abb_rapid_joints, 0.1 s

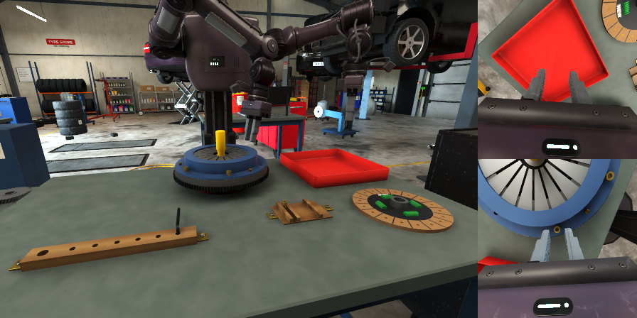R joints 109 -12 -115 102 -72 12 91, 340 45 975, 8 -21 -97, -95 -33 -1, 23. L joints 127 66 -130 110 -79 11 1, 432 347 1045, 0 0 -100, 77 -64 0, 37. Torso joints 805. Base. Camera 1073 -163 1135, -93 21 -29, 23 97 -1
T_ROB_R: MoveAbsJ [108.8,-11.5,-114.6,102.3,-71.9,12.3,91.4], vmax, fine, tool0;
T_ROB_R: g_MoveTo 22.6;
T_ROB_L: MoveAbsJ [126.8,65.8,-130.3,110.5,-79.4,11.1,0.8], vmax, fine, tool0;
T_ROB_L: g_MoveTo 36.7;
Set_torso [804.9];
Set_base [0.0,0.0,0.0];

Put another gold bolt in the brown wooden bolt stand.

T_ROB_R: MoveAbsJ [107.4,-12.2,-115.8,101.4,-71.1,11.4,91.2], vmax, fine, tool0;
T_ROB_L: MoveAbsJ [126.9,66.0,-130.3,110.6,-79.5,11.1,0.8], vmax, fine, tool0;
